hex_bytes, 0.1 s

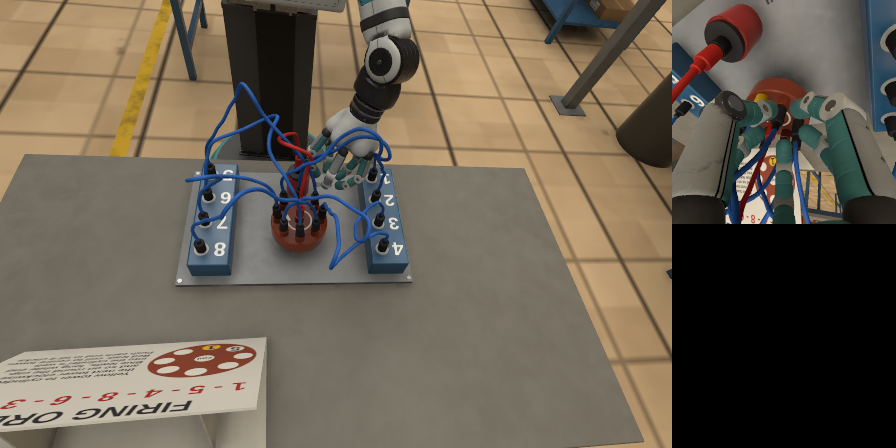R 58 580 490, -29 94 -19, 29 -11 -95, 33, tips 0 -23 146, 23 -8 146, 14 19 147, -16 21 147, -27 -9 147. Base. Camera 1537, 10 84 54, 99 -12 0

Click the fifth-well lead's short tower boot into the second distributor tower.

8307817A37AA7947F3CB9800800800800800800800800800800800800800800800800800800
